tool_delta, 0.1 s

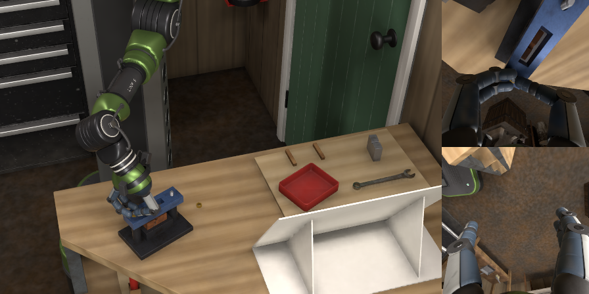R -561 1101 1056, 0 100 0, -8 0 -100, 126, tips 0 -75 146, 12 74 147, -12 74 147. L -191 1186 1073, -2 100 0, 90 2 -43, 0, tips 0 8 127, 12 -6 129, -12 -10 131. Base. Camera 1285, 0 67 74, 100 0 0

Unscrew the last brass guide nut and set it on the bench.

R500500500500500500500 L503501503499500427500t500496498i500502499m500505497 B500500500
